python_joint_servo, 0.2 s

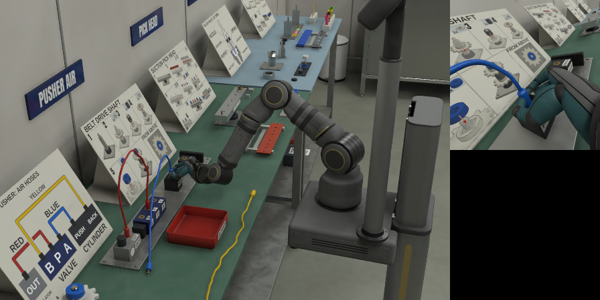R joints 17 51 25 108 29 -59 46, 636 -8 59, 88 29 -38, 32 -95 1, 1, tips 18 30 88, 15 49 92, 5 37 53. Torso joints 570. Camera -166 1662 1058, 30 -84 -44, -94 -33 -2
arm.servo_j([0.299, 0.885, 0.439, 1.888, 0.503, -1.023, 0.802])
arm.gripper.move(0.001)
arm.move_thumb(0.018, 0.030, 0.088)
arm.move_index(0.015, 0.049, 0.092)
arm.move_middle(0.005, 0.037, 0.053)
torso.move(0.570)

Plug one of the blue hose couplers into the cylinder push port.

arm.servo_j([0.302, 0.875, 0.443, 1.893, 0.510, -1.013, 0.802])
arm.gripper.move(0.000)
arm.move_thumb(0.019, 0.049, 0.076)
arm.move_index(0.021, 0.027, 0.075)
